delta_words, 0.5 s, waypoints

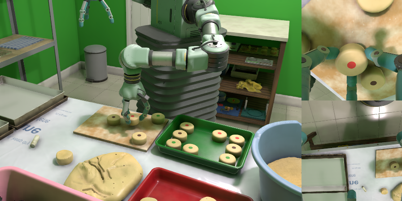R -250 316 1410, 0 100 0, 51 0 -86, 142, tips 0 -82 147, 71 41 147, -71 41 147. L -60 593 1036, 0 100 0, -44 0 -90, 45, tips 0 31 146, 26 -15 146, -27 -15 146. Base. Camera 649, 1 45 89, 100 -2 0

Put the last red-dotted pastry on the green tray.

R right 1 away 1 L right 192 up 24 near 25 ccw 1 close 15t500496499i494503498m506503498 B500500500
